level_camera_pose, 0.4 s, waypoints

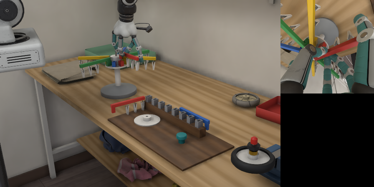R -89 400 1518, -13 97 20, -83 0 -56, 8, tips 0 -12 146, 89 -29 145, 7 10 145, -6 10 145, -89 -29 145. Base. Camera 1387, -2 36 93, 100 5 0
R478600629487597520417500444008t500500500i500500500m500500500r500500500l500500500 B500500500

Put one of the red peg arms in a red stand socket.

R478601629487597519418500443000t500521485i501500500m492482488r509483488l499500500
